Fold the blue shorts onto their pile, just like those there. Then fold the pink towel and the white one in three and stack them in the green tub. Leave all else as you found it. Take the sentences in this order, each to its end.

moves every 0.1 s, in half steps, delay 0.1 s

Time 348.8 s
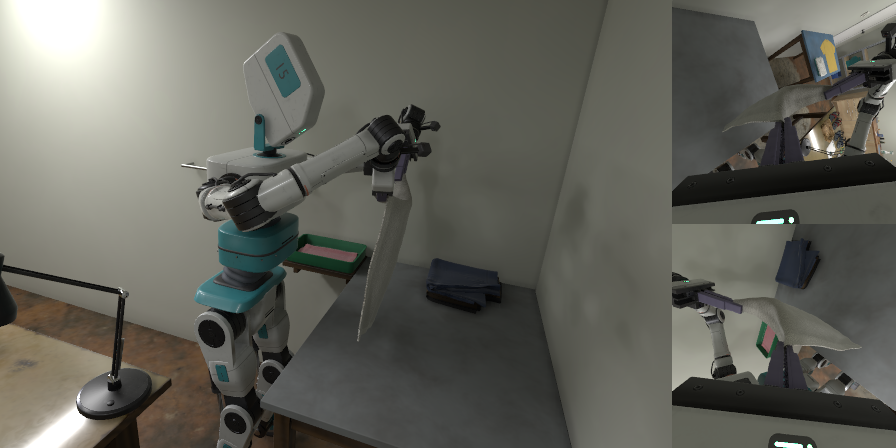C519 R534571502512567573495574433003e461560435 L551570546477567430459428444003e541573645

R509532495 L511528496499500498500
R513526495 L513526495
R513526495499500498500 L513526495499500498500
R513526495 L513526495
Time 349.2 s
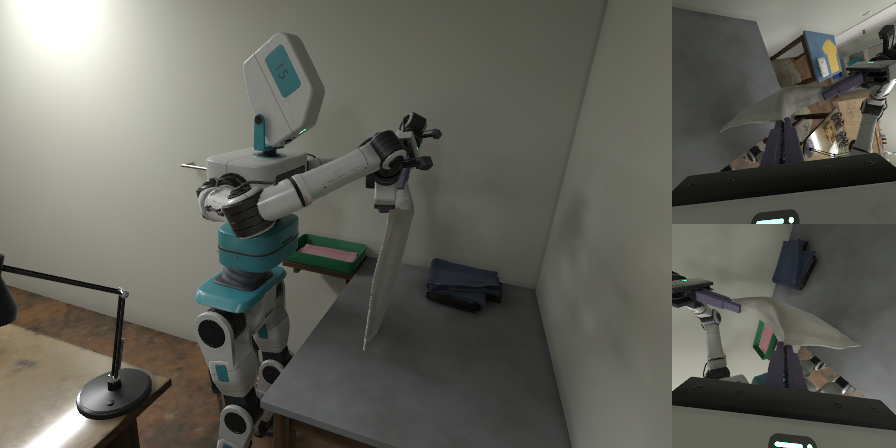C519 R536578501513567573496574433003e461564434 L553576545478567430458428444003e540576646

R511526494499502498500 L513526495499500498500
R513526494 L515526495
R518522492499500498500 L519522494499500498500
R525520492497500499500 L524520490499500496500
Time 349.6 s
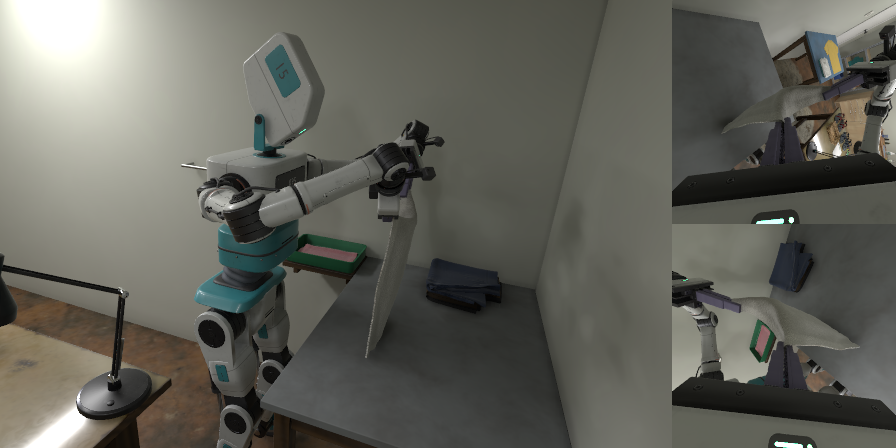C519 R538584500514567573497574433003e461566434 L556582544478567429457428445003e540579646

R526520491497500497500 L526522489
R525520492 L526522489499500496500
R526520489499502496500 L526520489
R526520489 L526520489499500496500
